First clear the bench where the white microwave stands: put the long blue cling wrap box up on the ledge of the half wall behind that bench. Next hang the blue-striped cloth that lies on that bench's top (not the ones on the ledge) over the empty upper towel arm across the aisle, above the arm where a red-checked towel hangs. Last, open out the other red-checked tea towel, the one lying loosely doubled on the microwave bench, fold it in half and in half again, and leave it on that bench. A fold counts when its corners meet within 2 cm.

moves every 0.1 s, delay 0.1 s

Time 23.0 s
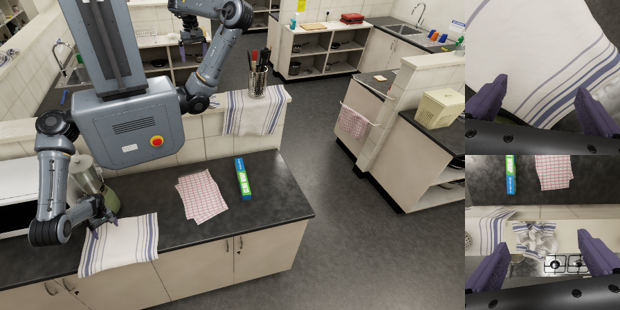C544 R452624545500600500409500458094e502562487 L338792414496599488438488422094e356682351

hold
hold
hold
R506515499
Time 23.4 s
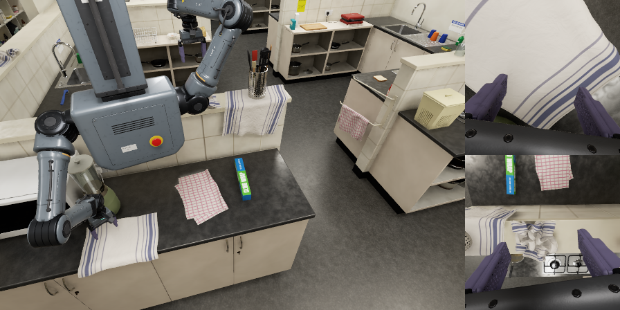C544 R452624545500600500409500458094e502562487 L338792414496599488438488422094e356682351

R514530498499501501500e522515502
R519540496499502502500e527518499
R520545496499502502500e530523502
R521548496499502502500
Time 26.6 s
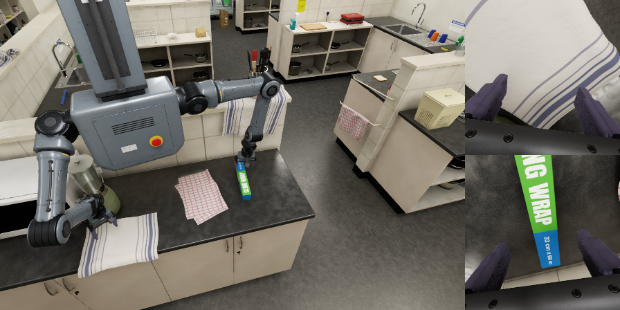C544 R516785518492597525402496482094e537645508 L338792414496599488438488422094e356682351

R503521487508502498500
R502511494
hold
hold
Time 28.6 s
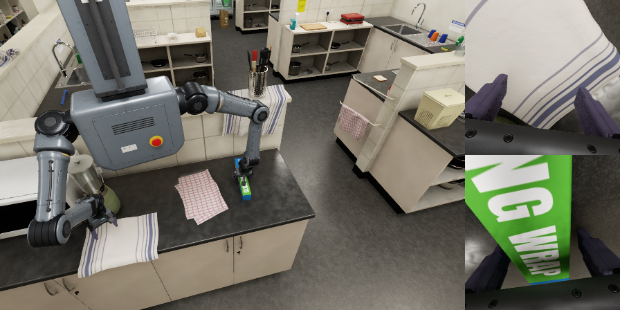C544 R513810524494591540401500484094e528672506 L338792414496599488438488422094e356682351

hold
hold
hold
R500500500500500500497
hold
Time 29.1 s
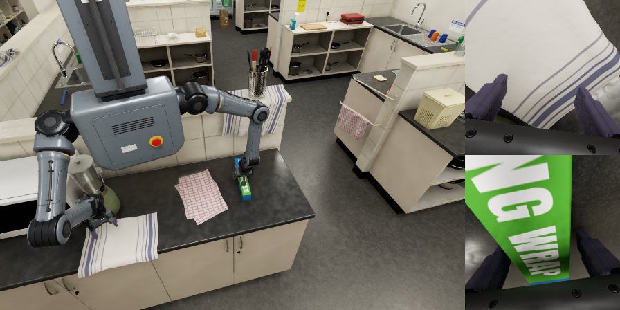C544 R513810524494591540401500484088e528672506 L338792414496599488438488422094e356682351

R500500500500500500497
hold
R500500500500500500497
hold
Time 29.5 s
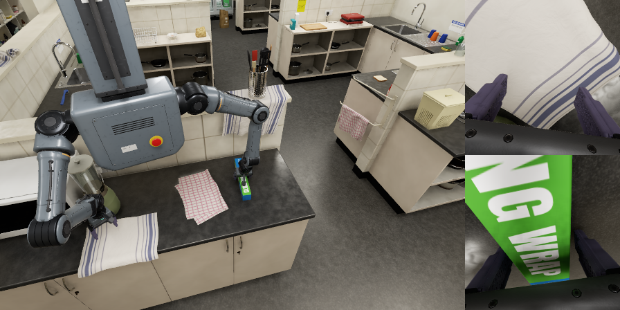C544 R513810524494591540401500484082e528672506 L338792414496599488438488422094e356682351

R500500500500500500497
hold
R500500500500500500497
hold
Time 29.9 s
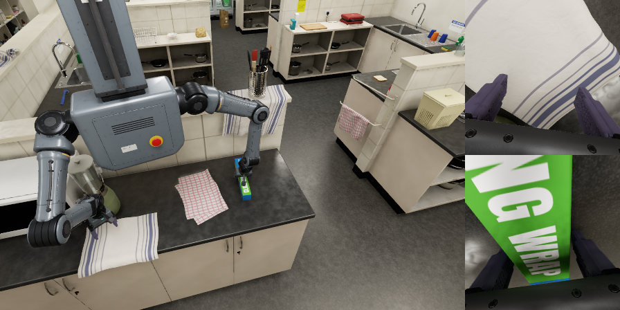C544 R513810524494591540401500484076e528672506 L338792414496599488438488422094e356682351

R500500500500500500497
hold
R500500500500500500497
hold
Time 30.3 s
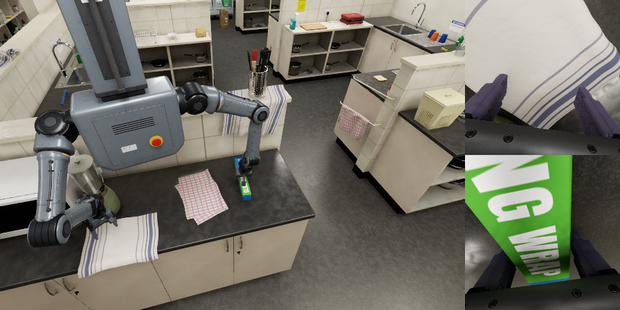C544 R513810524494591540401500484070e528672506 L338792414496599488438488422094e356682351

R500500500500500500497
hold
R500500500500500500497
hold
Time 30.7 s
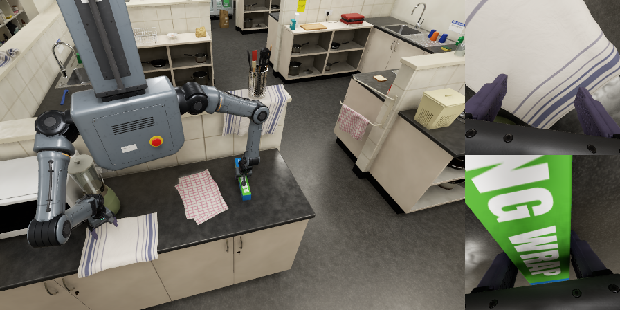C544 R513810524494591540401500484064e528672506 L338792414496599488438488422094e356682351

R500500500500500500497
hold
R500500500500500500497
hold
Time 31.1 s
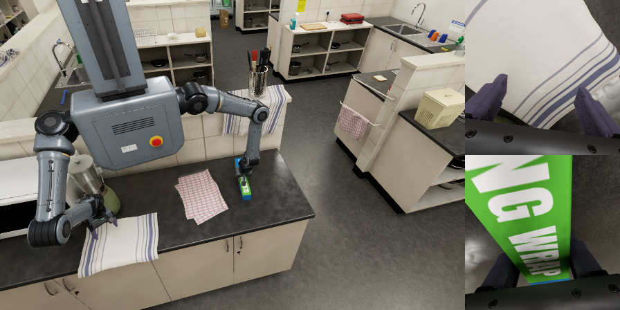C544 R513810524494591540401500484058e528672506 L338792414496599488438488422094e356682351

R500500500500500500497
hold
R500500500500500500497
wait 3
R502485491
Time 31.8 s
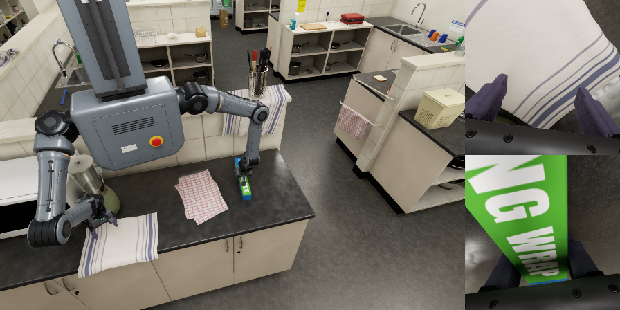C544 R513810524494591540401500484056e528672506 L338792414496599488438488422094e356682351

R502470482500499500500
R495462480500495500500
R479462484499490500500
R464469493499486501500
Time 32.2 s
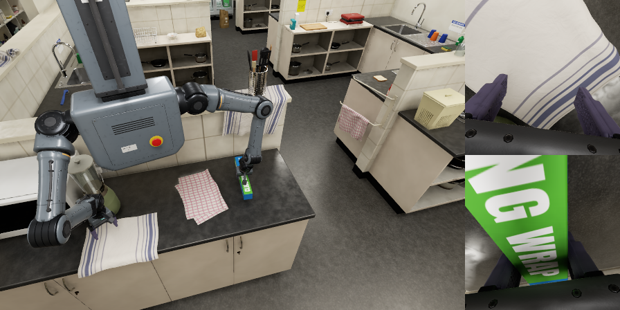C544 R513799518493591540402500481056e533663506 L338792414496599488438488422094e356682351

R455477500499483501500
R450481502498482501500
R450481502498482501500
R451481502498482501500
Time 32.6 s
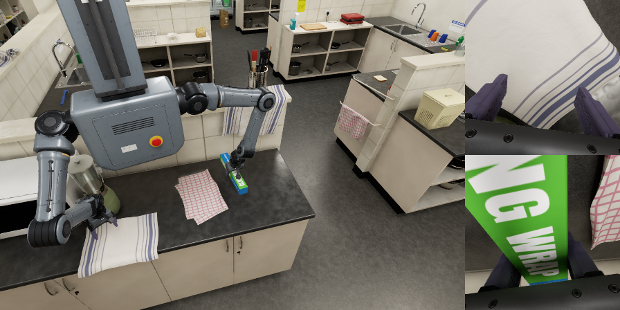C544 R491787516481592534411499455056e535654508 L338792414496599488438488422094e356682351

R451481502498482501500
R451481502499482501500
R451481501499482501500
R451481501498482501500e494502510
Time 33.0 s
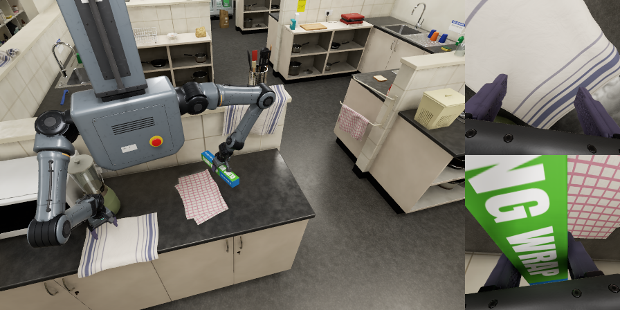C544 R472780516473593526425497434056e534652510 L338792414496599488438488422094e356682351

R451479502498482501500
R450477502499482501500
R451476500499483500500
R450474501499484501500
